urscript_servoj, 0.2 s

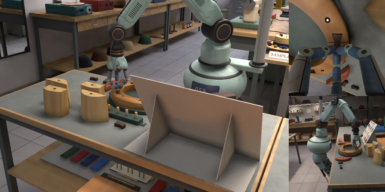R joints 38 35 101 8 39 36, 387 -316 76, 0 1 -100, 17 -99 -1, 2, tips 0 -12 141, 7 4 140, -7 4 139. Torso joints 290. Base. Camera 1464 437 591, -80 -45 -39, -50 87 2
servoj([0.6701, 0.6189, 1.7614, 0.1385, 0.6765, 0.6229])
rq_move(251)
set_thumb([0.000, -0.012, 0.141])
set_index([0.007, 0.004, 0.140])
set_middle([-0.007, 0.004, 0.139])
set_torso([0.290])
set_base([0.000, 0.000, 0.0000])

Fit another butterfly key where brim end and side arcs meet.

servoj([0.6725, 0.5884, 1.7577, 0.1333, 0.7107, 0.6276])
rq_move(203)
set_thumb([0.000, -0.023, 0.147])
set_index([0.020, 0.011, 0.147])
set_middle([-0.020, 0.011, 0.147])
